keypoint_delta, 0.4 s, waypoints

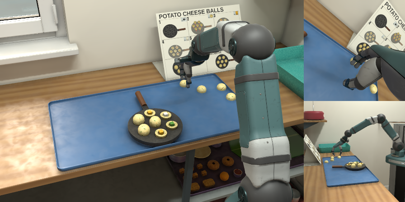R 141 676 1122, 0 100 -1, -16 1 99, 44, tips 15 17 125, 24 76 125, 7 77 125. Base. Camera 775, 0 57 82, 100 -1 0

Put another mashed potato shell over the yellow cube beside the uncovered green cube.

R571520566492501507507500500t500500500i500499500m500500500 B500500500
